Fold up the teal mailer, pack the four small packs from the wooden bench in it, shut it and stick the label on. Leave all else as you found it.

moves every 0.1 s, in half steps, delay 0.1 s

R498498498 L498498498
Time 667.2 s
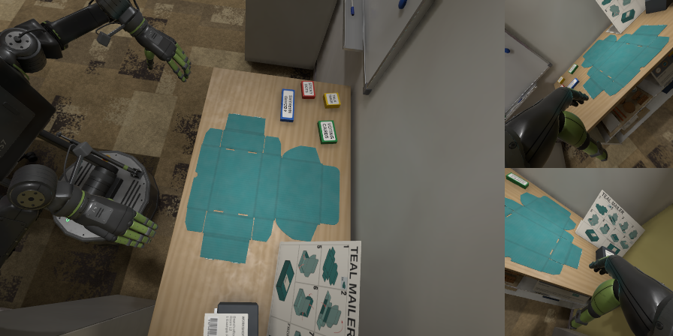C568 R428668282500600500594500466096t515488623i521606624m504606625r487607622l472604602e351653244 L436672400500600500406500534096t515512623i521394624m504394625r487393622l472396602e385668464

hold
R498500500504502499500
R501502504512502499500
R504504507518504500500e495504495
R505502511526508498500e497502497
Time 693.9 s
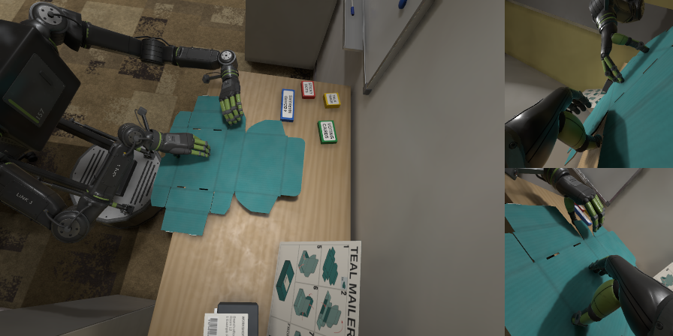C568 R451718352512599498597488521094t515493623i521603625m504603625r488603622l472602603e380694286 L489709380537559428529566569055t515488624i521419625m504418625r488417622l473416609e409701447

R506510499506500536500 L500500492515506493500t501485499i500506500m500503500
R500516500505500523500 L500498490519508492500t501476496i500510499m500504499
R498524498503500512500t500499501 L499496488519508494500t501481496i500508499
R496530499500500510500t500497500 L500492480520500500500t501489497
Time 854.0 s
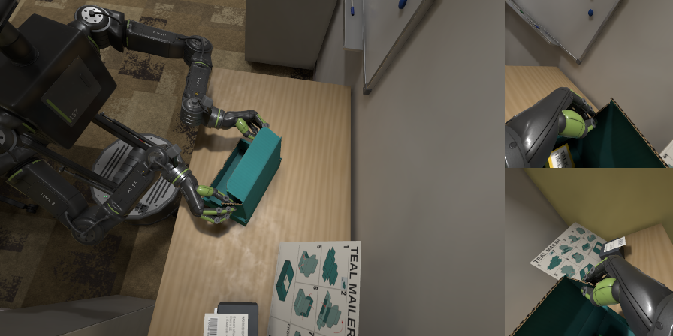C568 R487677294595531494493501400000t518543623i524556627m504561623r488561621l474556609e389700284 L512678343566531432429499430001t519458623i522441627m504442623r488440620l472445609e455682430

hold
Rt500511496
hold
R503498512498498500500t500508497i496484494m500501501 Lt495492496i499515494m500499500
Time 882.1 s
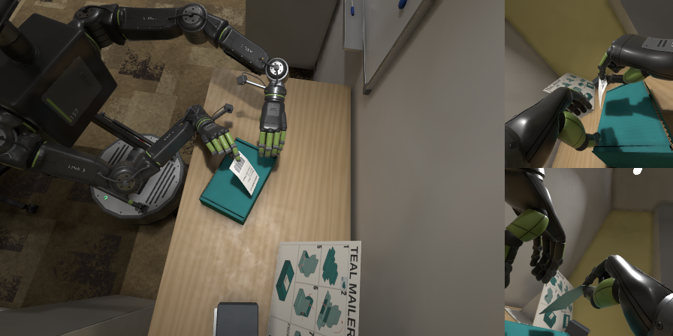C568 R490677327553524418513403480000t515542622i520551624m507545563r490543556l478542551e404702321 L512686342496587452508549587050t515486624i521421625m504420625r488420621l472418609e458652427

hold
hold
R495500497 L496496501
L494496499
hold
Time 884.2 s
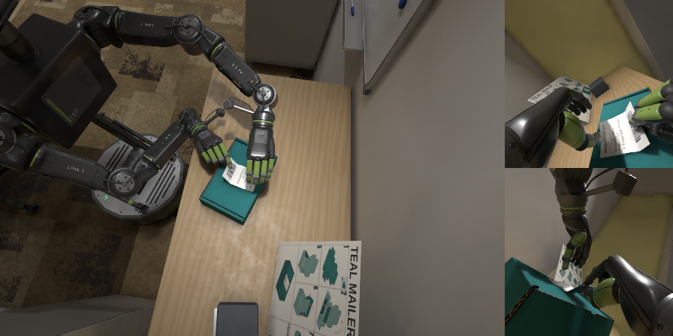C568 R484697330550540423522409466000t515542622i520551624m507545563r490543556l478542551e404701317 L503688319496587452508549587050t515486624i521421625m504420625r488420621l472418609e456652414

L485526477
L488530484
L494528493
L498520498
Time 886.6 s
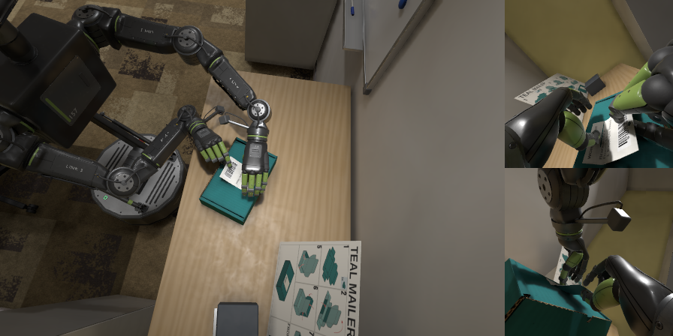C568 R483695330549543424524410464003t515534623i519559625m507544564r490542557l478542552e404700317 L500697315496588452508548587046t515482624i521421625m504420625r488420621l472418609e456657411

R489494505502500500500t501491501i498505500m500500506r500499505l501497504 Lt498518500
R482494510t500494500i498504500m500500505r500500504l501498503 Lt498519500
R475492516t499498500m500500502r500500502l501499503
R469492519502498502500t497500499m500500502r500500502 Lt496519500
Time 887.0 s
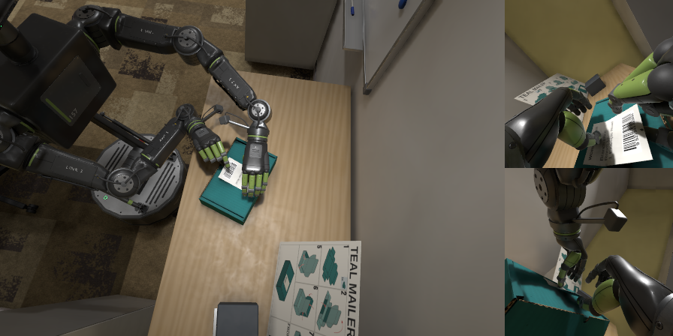C568 R482694330548544424524410463019t517521625i516567625m507544572r490541563l479538557e404700316 L500697315496588452508548587048t517484624i521421625m504420625r488420621l472418609e456657411

R469492519t497502499 Lt493518499
R472492521t495503499l500501501e492518510 Lt490517499
R475494518t495504499r500499501e489522515 Lt489516499
R483494514t494505499e494512511 Lt489515499
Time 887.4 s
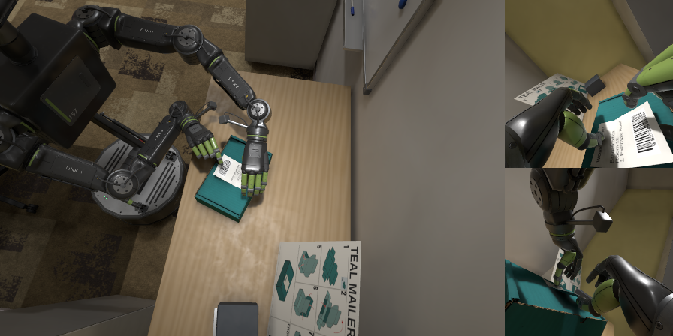C568 R476693334549545425524411463019t517522625i515567625m507544574r490541565l479539559e402704317 L500697315495588452507548587051t519487625i521421625m504420625r488420621l472418609e456657411

Rt499504500 Lt489515499
Rt502502500
R503502495
Lt491515498
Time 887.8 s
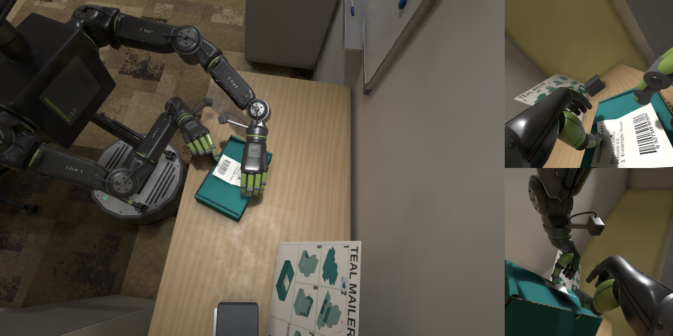C568 R474692335549545425525411462014t514526624i515567625m507544574r490540566l479539559e402704317 L499696315495588452507548587050t516486625i521421625m504420625r488420621l472418609e455657411

hold
R503502495
R505504493 Lt490514499
Lt491513500
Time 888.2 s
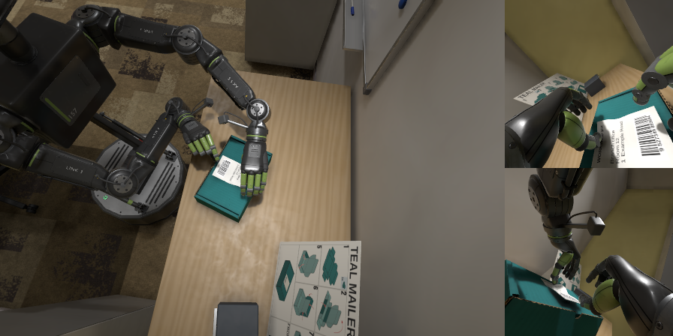C568 R474693335549545425525411462014t515526624i515567625m507544574r490540566l479539559e402704317 L499697315495588452507548587050t516486623i521421625m504420625r488420621l472418609e456657411

Lt491512500
Lt491511499
hold
Lt491511499
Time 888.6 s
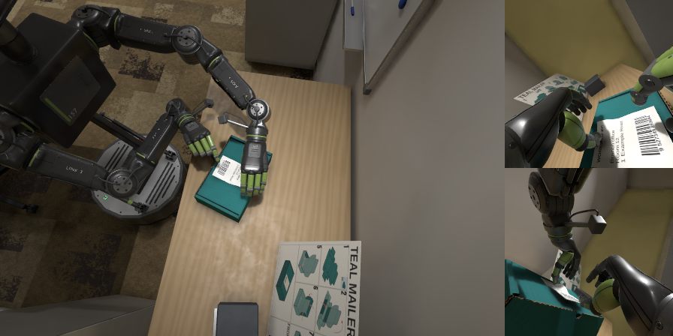C568 R475693335549545425525411462014t515526624i515567625m507544574r490540566l479539559e402704317 L500697315495588452507548587049t516485623i521421625m504420625r488420621l472418609e456657411

R497498495t500493500i500507500 Lt491511500
R474490483505490505500
R448484468510480508500e461534443 L501520496t491510501
R434480461512478508500e441552445 L501496496500500498500
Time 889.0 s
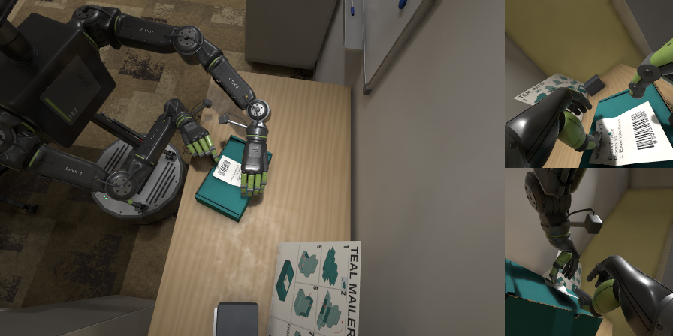C568 R471692333552548429529412462023t515520624i515573625m507544574r490540566l479539559e398708310 L500697315495588452507548587048t515484622i521421625m504420625r488420621l472418609e456657411

R436478459510478508500t500494500i500506500e439550454 L498472498500498498500t492510500
R461480453508482508500t500490500i500510500e452526451 L474472514t495507500
R483484451506486509500 L443482529t504497501
R492480438508484510500e462504447 L439494532t507493501
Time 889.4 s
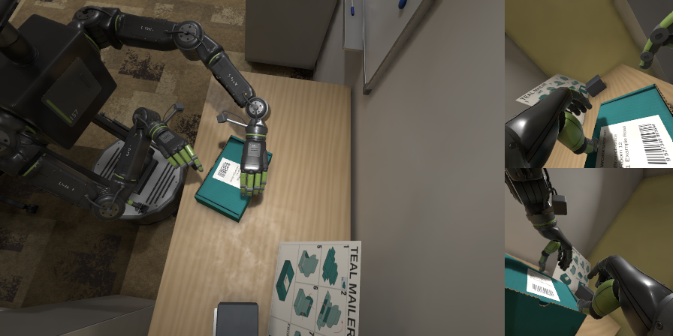C568 R461688323558557442541418460035t515513624i515582625m507544574r490540566l479539559e387714299 L496694316496588452507548588058t507493623i521421625m504420625r488420621l472418609e457651421

R494478415511480514500e447506438 L458506522t507493501
R493478395512476518500 L477520509
R493476387513474520500 L492534502
R491474387513472520500 L498532498
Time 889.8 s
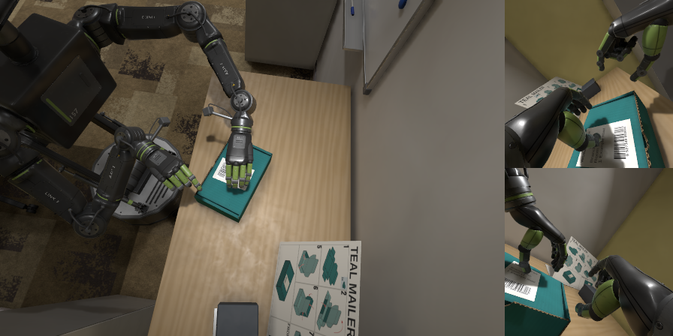C568 R460685307559567454555426461039t515510624i515584625m507544574r490540566l479539559e378714288 L489695320497587452507548587051t514486624i521421625m504420625r488420621l472418609e458650427

R493474395514474517500
R495476405514476515500 L496516499t499504500
R496482419511480514500e453454443 Lt499506500
R498486443506486511500 Lt499507501
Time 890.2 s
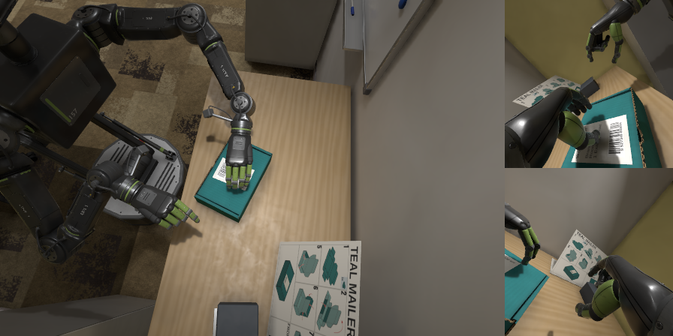C568 R459680282555579475573439468039t515510624i515584625m507544574r490540566l479539559e362702267 L489698321497588452507548587045t515481624i521421625m504421625r488420621l472418609e458652427

R499492476 Lt499508501
Lt499509501
Lt499509501
L496502499t499510501
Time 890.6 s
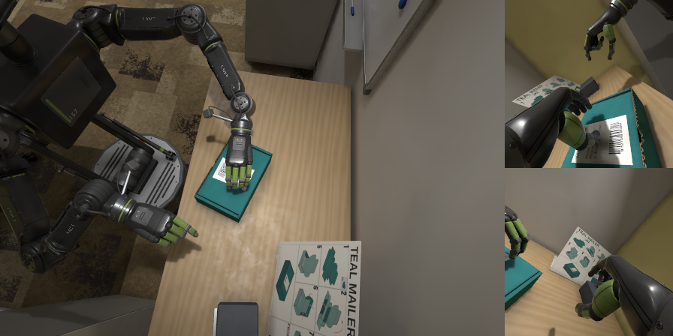C568 R458679277553582479576443470039t515510624i515584625m507544574r490540566l479539559e361700265 L489698320497588452507548587046t515482624i521421625m504421625r488420621l472418609e458652427

L496478499t499511501
L483466508t500511501e497468513
L458474522t500502500
L451492527t501495500
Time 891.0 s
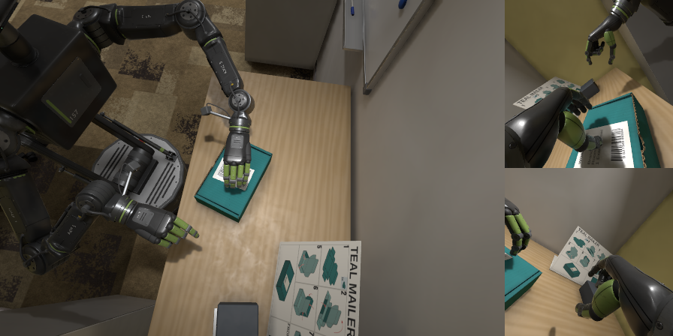C568 R459679277553582479576443470039t515510624i515584625m507544574r490540566l479539559e360700265 L485693322496588452507548587057t514492625i521421625m504421625r488420621l472418609e457646431

L467506519
L486520509t500495500
L495534503
L498530500
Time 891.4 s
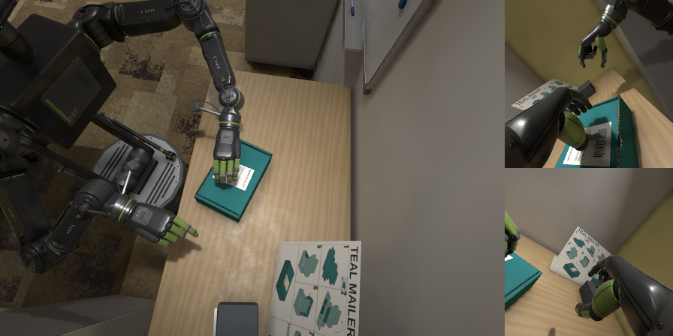C568 R458679277553582478576443470039t515510624i515584625m507544574r490540566l479539559e360700265 L480697324497588452507548587051t515486625i521421625m504421625r488420621l472418609e457647434

Lt500501500
hold
L498514498t500506500
Lt500507500
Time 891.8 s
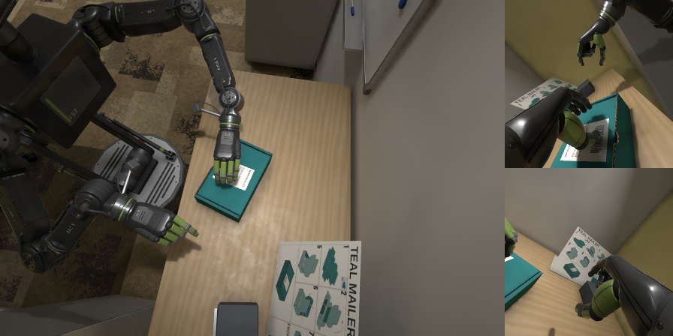C568 R458679278553582478576443470039t515510624i515584625m507544574r490540566l479539559e361700265 L480698325497588452507548587046t515481624i521421625m504421625r488420621l472418609e457648434

hold
Lt499509501
Lt499509501
L498502498t499510501
L498486498t499511501
L498470500
